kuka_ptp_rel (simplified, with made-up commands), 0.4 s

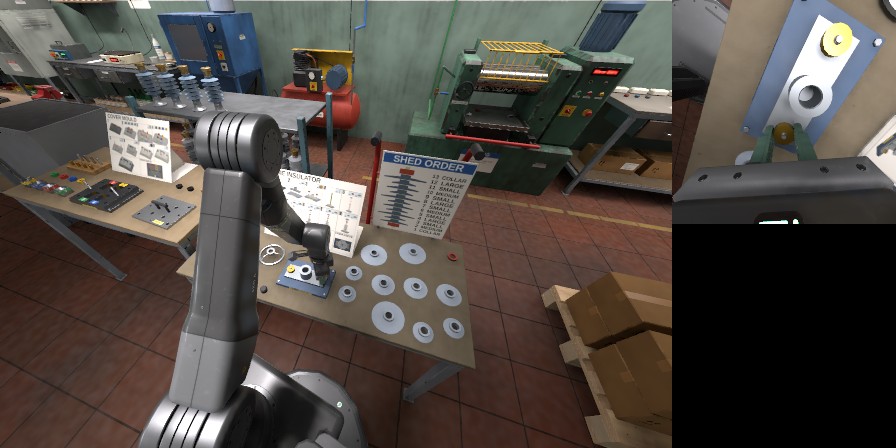R joints 73 52 98 0 30 65, 125 -444 39, 0 0 -100, 66 -75 0, 27. Torso joints 459. Base. Head -62 45. Camera -132 -74 763, 33 -63 -71, -89 -46 0

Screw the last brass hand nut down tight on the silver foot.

PTP_REL {A1 -0.03, A2 -0.17, A3 0.26, A4 0.90, A5 -0.01, A6 1.57}
GRIP(15.0)
